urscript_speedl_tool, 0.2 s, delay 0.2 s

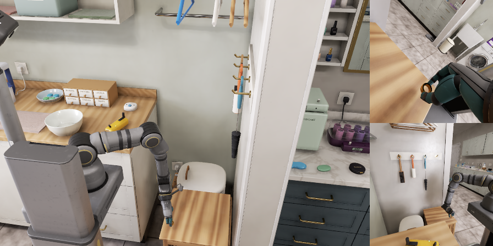R -67 1178 989, 12 99 0, -2 0 -100, 11, tips 13 23 104, 13 55 105, 5 37 55. Camera 1812, 0 53 85, 100 0 0

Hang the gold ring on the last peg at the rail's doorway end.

speedl(in_tool([0.112, -0.015, -0.188, -0.11, 0.27, -0.06]), a=5)
rq_move(255)
set_thumb([0.000, 0.000, 0.000])
set_index([0.000, 0.000, 0.000])
set_middle([0.000, 0.000, 0.000])
